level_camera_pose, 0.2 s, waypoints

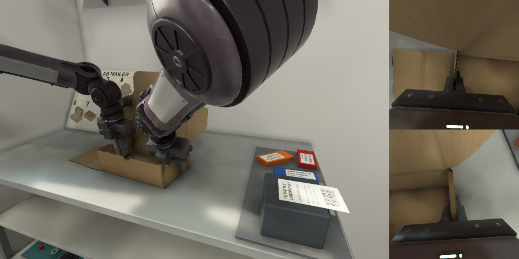R -46 316 573, 23 85 48, 91 0 -42, 11. L -241 315 671, 8 98 19, 92 0 -40, 2. Base. Camera 1123, 0 33 94, 100 0 0
R489579393523585548591500458011 L440579418508598519592500460002 B500500500

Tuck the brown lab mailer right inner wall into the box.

R489582393524584550591499457007 L440579418509598520592500460000
